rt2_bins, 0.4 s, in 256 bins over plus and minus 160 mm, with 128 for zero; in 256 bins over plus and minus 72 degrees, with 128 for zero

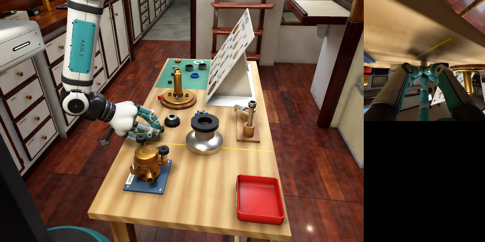R 430 258 35, 66 45 -60, 7 76 64, 10, tips 0 -11 145, 9 -2 145, 10 13 146, -7 10 145, -16 -7 146. Base. Camera 685 -391 529, -20 80 -56, 97 23 -2

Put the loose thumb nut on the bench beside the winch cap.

0 128 128 127 128 128 128 254 128 127 128 128 128 129 128 128 128 128 128 128 127 128 128 128 128 128
